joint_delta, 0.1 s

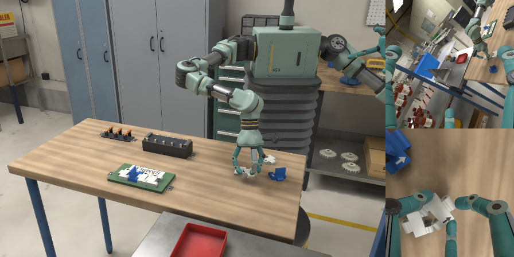R joints 83 41 -97 99 -136 81 -88, 580 -207 951, 32 4 -95, 58 -80 16, 44, tips 0 -36 147, 15 9 141, -30 21 146. L joints 37 43 26 136 -103 98 -137, 377 221 1320, 49 -86 -12, -83 -42 -37, 142, tips 0 82 147, 71 -41 147, -71 -41 147. Torso joints 444. Base. Camera 1535 -383 1571, -90 -2 -43, -2 100 -1

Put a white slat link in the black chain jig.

R506515500526483525545485t500514496i500500500m512481493 L500500500501500500501500 B500500500
